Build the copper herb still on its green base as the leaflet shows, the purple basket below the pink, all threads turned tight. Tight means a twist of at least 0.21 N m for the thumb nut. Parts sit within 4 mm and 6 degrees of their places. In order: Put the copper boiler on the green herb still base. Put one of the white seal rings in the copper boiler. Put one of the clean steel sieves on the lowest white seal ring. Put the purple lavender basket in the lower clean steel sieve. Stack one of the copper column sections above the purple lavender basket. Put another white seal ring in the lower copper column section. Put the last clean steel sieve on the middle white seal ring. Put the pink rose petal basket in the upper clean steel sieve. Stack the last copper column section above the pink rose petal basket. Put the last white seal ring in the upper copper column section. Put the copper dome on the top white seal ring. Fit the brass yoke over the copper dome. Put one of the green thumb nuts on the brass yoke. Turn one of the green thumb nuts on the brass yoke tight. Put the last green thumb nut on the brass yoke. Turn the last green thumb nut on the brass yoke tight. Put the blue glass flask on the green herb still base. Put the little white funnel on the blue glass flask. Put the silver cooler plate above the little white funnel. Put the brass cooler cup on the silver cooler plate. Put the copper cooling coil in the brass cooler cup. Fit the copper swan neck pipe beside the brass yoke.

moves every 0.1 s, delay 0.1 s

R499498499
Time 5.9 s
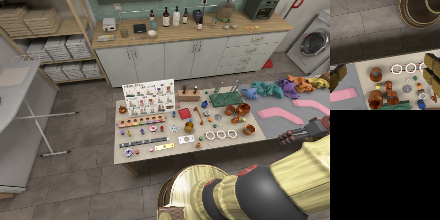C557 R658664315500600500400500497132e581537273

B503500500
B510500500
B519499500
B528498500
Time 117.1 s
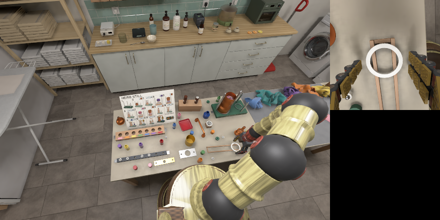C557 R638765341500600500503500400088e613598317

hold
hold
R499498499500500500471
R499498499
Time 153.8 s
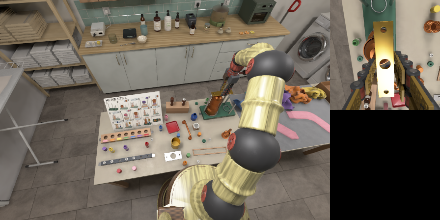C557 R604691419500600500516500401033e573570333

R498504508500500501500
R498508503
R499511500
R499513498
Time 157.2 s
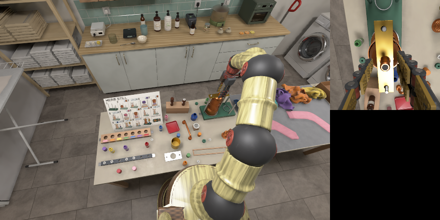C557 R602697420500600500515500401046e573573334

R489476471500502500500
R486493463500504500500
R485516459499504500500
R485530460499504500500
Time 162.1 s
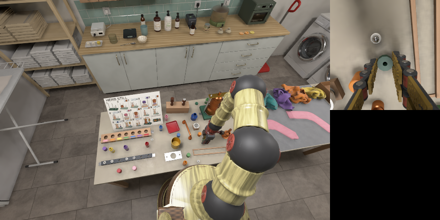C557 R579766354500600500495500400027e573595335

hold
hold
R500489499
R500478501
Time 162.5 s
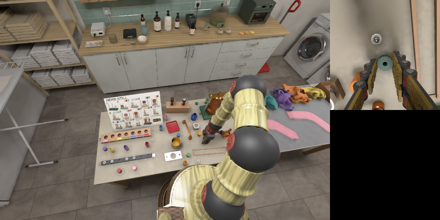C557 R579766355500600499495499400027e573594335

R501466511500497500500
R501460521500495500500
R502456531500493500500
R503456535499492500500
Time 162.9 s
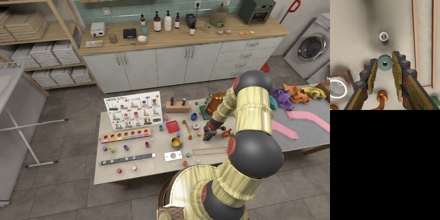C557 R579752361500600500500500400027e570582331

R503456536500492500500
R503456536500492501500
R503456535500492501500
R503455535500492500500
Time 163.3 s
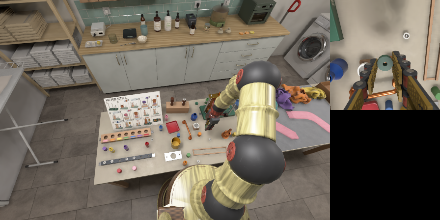C557 R581734375500600500512500401027e567572327

R503455535500492500500
R503456535500492500500
R503456535500492500500
R503457535500492500500
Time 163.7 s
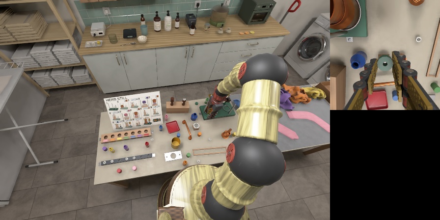C557 R582716390500600500523500403027e565565326

R503458537500492500500
R503461539500492500500
R503465541500491500500
R503471539500491500500
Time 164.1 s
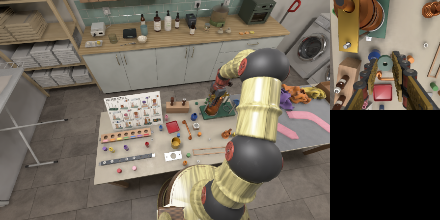C557 R584700406500600499534499406027e564564328

R503479531501493500500
R502485520501495500500
R501492509
R500495502
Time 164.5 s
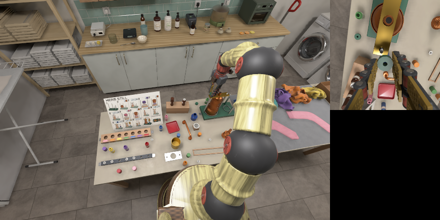C557 R585692417500600499543499410027e564566331

hold
hold
R502502501
R505505502
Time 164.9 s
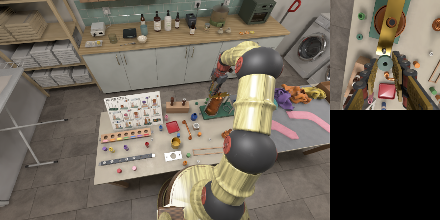C557 R585692418500600500543500410027e564567332

R506509502
R504511501
R502512499501500500500
R500511499
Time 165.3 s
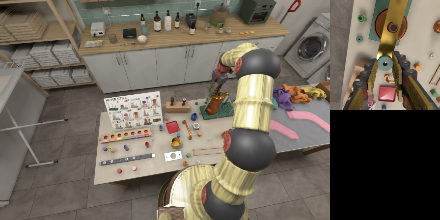C557 R587696419500600499543499410027e566570334

R499509498
R499507499
R499504499
hold
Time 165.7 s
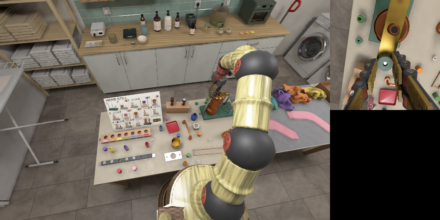C557 R587700420500600500543500410027e566571335

hold
R499503498500522500500
R499503498500544500500
R499503498500555500500
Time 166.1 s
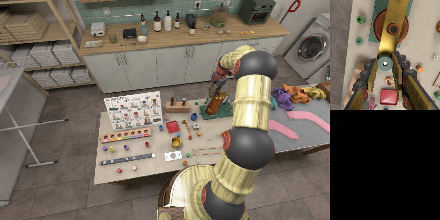C557 R587700420500600500525500403027e566571335

R499503498500556500500
R499503498500556500500
R498503498500556500500
R498503498500557500500
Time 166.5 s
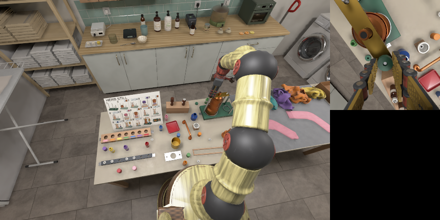C557 R587700420500600500449500414027e566571335

R498503499500557500500
R498503499500556500500
R498503499500556500500
R498503499500556500500
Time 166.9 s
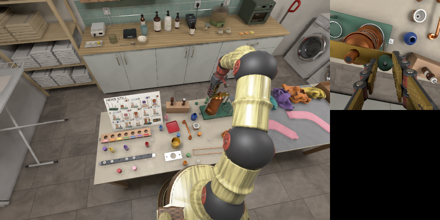C557 R587700420500600500403500477027e566572336

R498503499500557500500
R498503499500557500500
R498503499500556500500
R498503499500556500500
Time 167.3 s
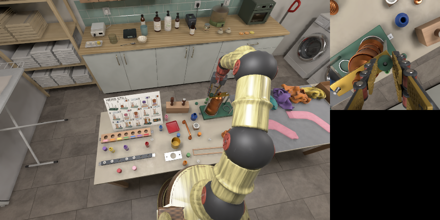C557 R587700420500600500416500554027e566572336

R498503499500556500500
R499503499500557500500
R499503499500557500500
R499503499500556499500
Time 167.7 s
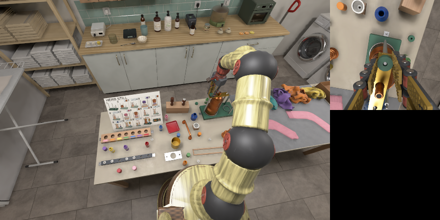C557 R587700420499600500480500598027e566572336

R499503499500556499500
R499503499500556500500
R499503499500556500500
R499503499500556500500
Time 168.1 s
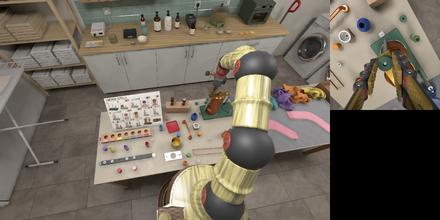C557 R587700420500600500556500583027e566572336

R499503499500557500500
R499503499500557500500
R499503499500553500500
R499503499500534500500
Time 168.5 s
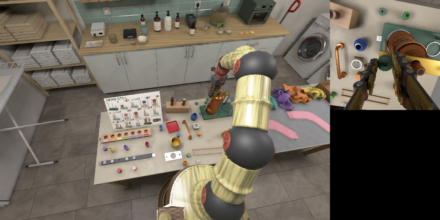C557 R587700420500600500598500517027e566572336

R499503499500514500500
hold
hold
R499503498500500500511
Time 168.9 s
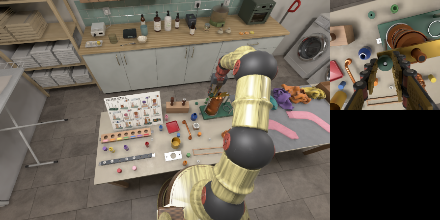C557 R587700420500600500600500497027e566572336

hold
hold
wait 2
R499502498
hold
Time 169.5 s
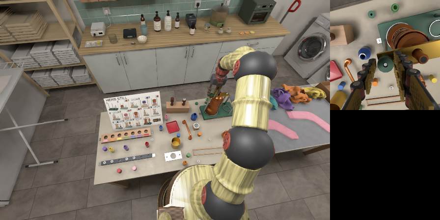C557 R587702419500600500600500497038e566572335

hold
R499497498500496500500
R499498499500478500500
R499499499500457500500
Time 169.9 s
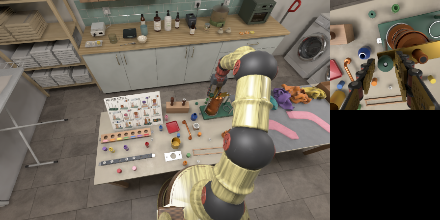C557 R587701419500600500600500509038e566572335

R500499499500446500500
R500498499500444501500
R500497499500444501500
R500497498501443500500
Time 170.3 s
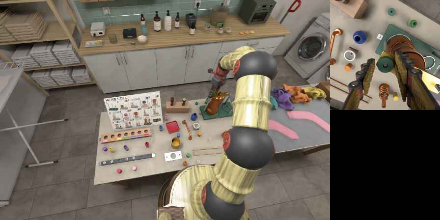C557 R587701419500600500564501577038e566572335

R499498498501443500500
R499498498500444500500
R499499499500444500500
R499498499500444500500
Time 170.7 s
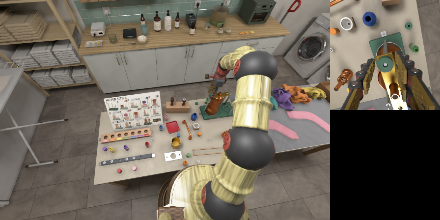C557 R587701419500600500488500599038e566572335

R499498499500444501500
R500498499500444501500
R500498498500443500500
R500498498500443500500
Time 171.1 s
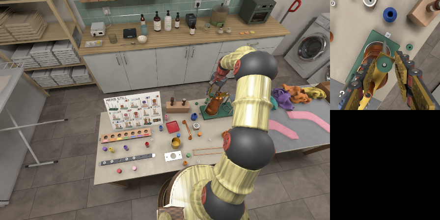C557 R587701419499600500420500560038e566572335

R499498499500444500500
R499498499500444500500
R499498499501444500500
R500498499501444500500
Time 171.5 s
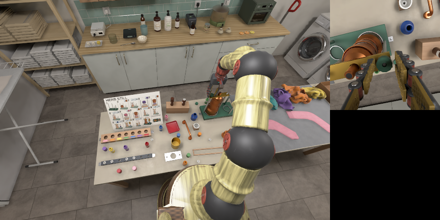C557 R587701419500600500401500483038e566572335

R500498498500444500500
R500498498500443500500
R499498499500443501500
R499498499500444501500
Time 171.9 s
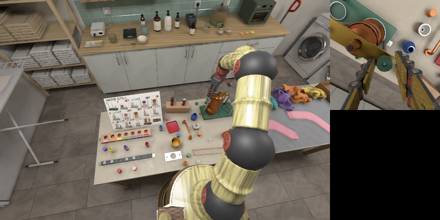C557 R587701419500600500445500417038e566572335

R499498499500444500500
R500498499501444500500
R499498499501444500500
R500498498500444500500
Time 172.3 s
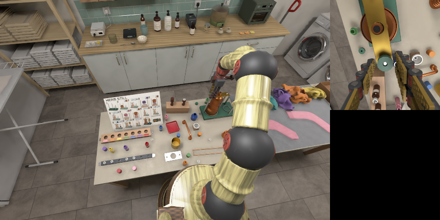C557 R587701419500600500521500402038e566571335

R499498498500443500500
R499498499500446501500
R499498499500461501500
R500498499501479500500
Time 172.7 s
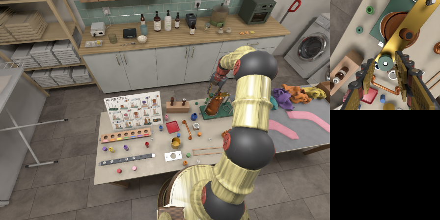C557 R587701419499600499581500441038e566572335

R500498499501492500500
hold
hold
R499498499500500500478
hold
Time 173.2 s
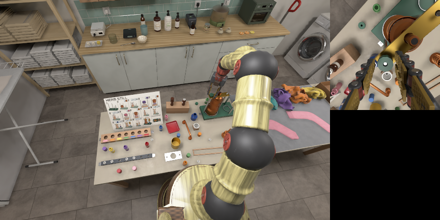C557 R587700419499600500585501447038e566572335

hold
hold
hold
hold
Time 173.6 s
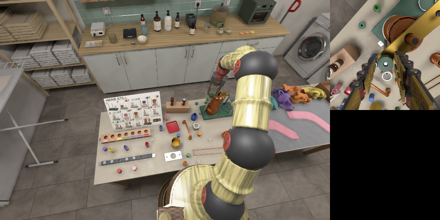C557 R587700419499600500585501447029e566571335

hold
hold
hold
hold
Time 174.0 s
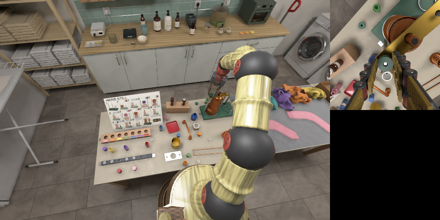C557 R587700419499600500585501447027e566572335

R499498498500504500500
R499498498500523499500
R499498498500543499500
R499498498500554500500
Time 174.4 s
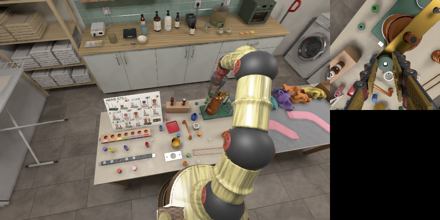C557 R587700419500600500572501430027e566571334

R499499498499557500500
R499499498499558499500
R499499498499557500500
R499499498499557500500
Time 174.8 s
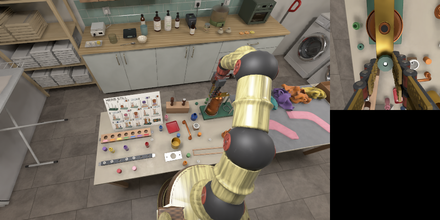C557 R587700419500600501498501400027e566571334

R499499498499558500500
R499499498499558500500
R498499498499557500500
R498499498499557500500
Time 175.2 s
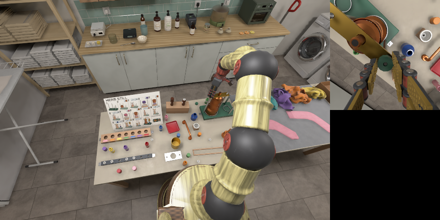C557 R587701419500600501425501433027e566571334

R498499498499557500500
R498499498499558500500
R498499498500558500500
R498499498500557500500
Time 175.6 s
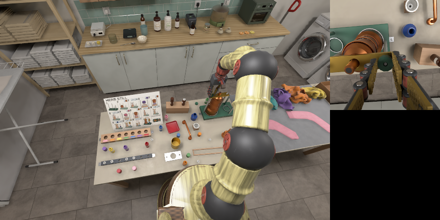C557 R587701419500600500400500509027e566571335

R498499499500557500500
R498499499500558500500
R498499499500558500500
R498499499500557500500
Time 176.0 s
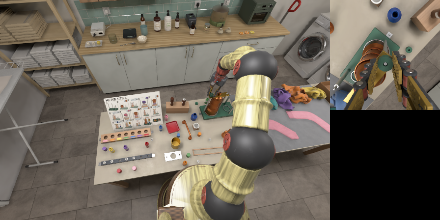C557 R587701419500600500439500579027e566572335

R498499499500557500500
R498499499500557500500
R498499499500558500500
R498499500500558500500
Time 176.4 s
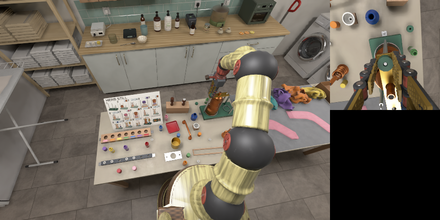C557 R587701419500600500516500599027e566571335

R498499500499557500500
R499499500499557500500
R499499499500557500500
R499499499500558500500
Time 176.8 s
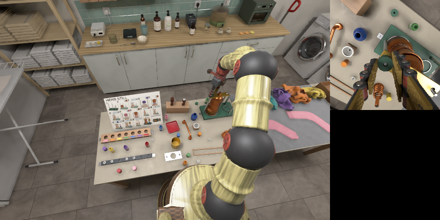C557 R587701419500600500584500555027e566572335

R499499499500554500500
R499499499500535500500
hold
hold
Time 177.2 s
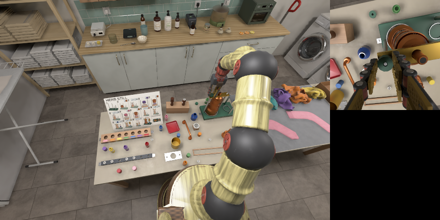C557 R587701419500600500600500496027e566572335

hold
R499499499500500500511
hold
hold
hold
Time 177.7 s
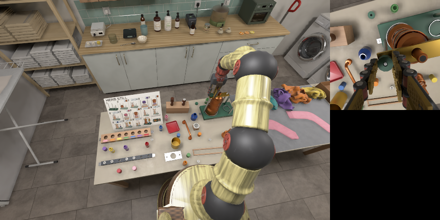C557 R587701419500600500600500496031e566572335

hold
hold
R500497498500488500500
R500497498500466500500
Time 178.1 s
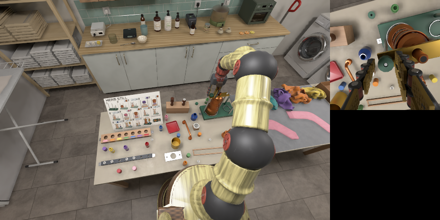C557 R587701419500600500600500502038e566572335

R500498499500450500500
R499498499500444500500
R499499499500444501500
R499498499500444501500
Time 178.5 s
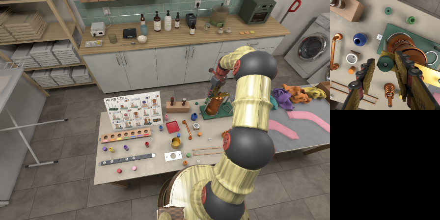C557 R587701419500600500572500570038e566572335

R500498499501444500500
R500497499501443500500
R500498498500443500500
R499499498500444500500
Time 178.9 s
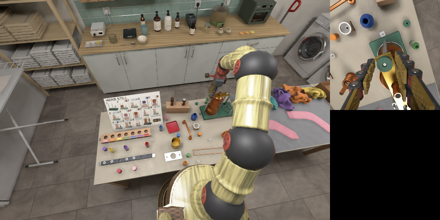C557 R587701419500600500498500600038e566572335

R499499499500444501500
R499498499500444501500
R500498499500444500500
R500498499500444500500
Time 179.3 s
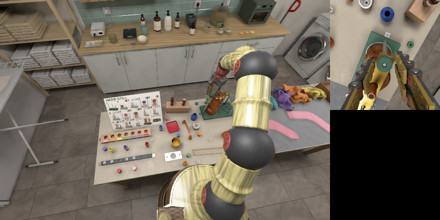C557 R587701419500600500427500568038e566572335

R499498498500443500500
R499498498501443500500
R500498499501444500500
R500498499500444500500
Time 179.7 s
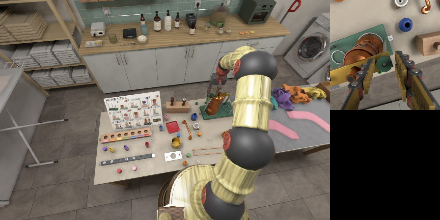C557 R587701419500600500400500494038e566571335

R500499499500444500500
R499499499500444500500
R499498498500444500500
R499498498500443500500
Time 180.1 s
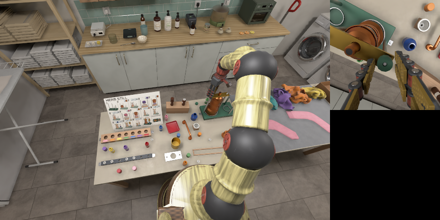C557 R587701419500600500435500424038e566572335

R499498499500443501500
R499498499500444501500
R500498499501444500500
R500498499501444500500
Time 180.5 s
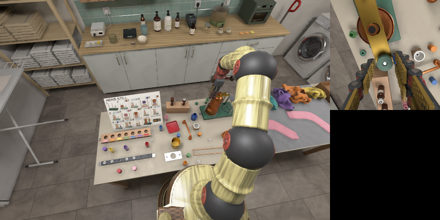C557 R587701419500600500511500401038e566572335

R499498498500444500500
R499498498500444500500
R499498499500453500500
R500498499500470500500
